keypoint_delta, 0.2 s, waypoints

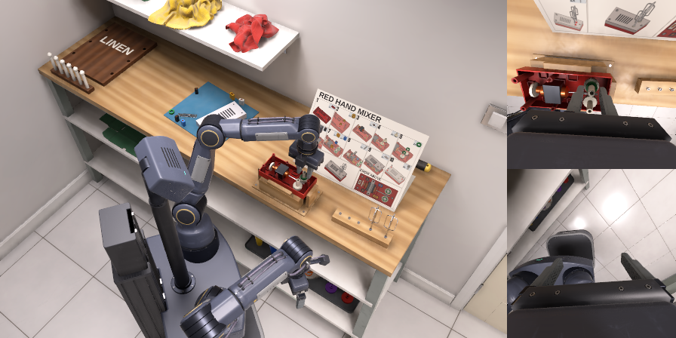R 89 1417 652, 0 100 0, 29 0 -96, 110. L 146 1360 1053, -1 100 0, 81 1 -59, 29. Base. Camera 1484, -2 79 62, 100 2 0

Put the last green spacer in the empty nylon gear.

R500500500 L499483501 B500500500
